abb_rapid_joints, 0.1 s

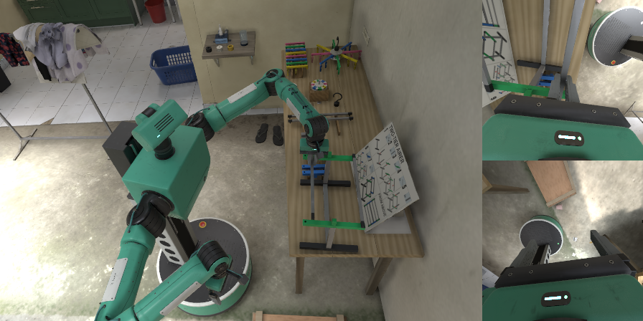R joints 110 77 -89 129 -74 103 -127, 405 -360 255, 0 0 -100, 0 -100 0, 110. L joints 109 44 -97 98 106 -95 -25, 588 226 261, -3 0 -100, -98 -20 3, 11. Torso joints 580. Base. Camera 706 -694 1340, -29 60 -75, 94 31 -11
T_ROB_R: MoveAbsJ [110.0,77.3,-89.2,128.8,-73.7,102.8,-126.7], vmax, fine, tool0;
T_ROB_R: g_MoveTo 110.0;
T_ROB_L: MoveAbsJ [109.1,43.9,-96.8,97.8,105.9,-95.3,-24.9], vmax, fine, tool0;
T_ROB_L: g_MoveTo 11.0;
Set_torso [580.2];
Set_base [0.0,0.0,0.0];

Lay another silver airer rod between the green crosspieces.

T_ROB_L: MoveAbsJ [108.7,44.9,-96.7,101.1,105.7,-94.5,-22.8], vmax, fine, tool0;
T_ROB_L: g_MoveTo 0.0;
Set_base [0.0,-0.1,0.0];
